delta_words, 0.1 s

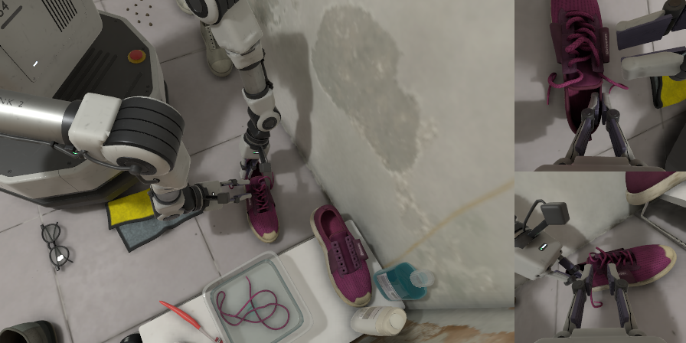R 8 830 311, 82 46 34, 15 41 -90, 24. L 14 881 381, -19 92 -35, -95 -25 -16, 3. Camera 947, 5 91 40, 100 -5 0

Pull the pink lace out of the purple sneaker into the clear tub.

R right 0 L left 2 down 3 away 1 tipaway 0 close 3
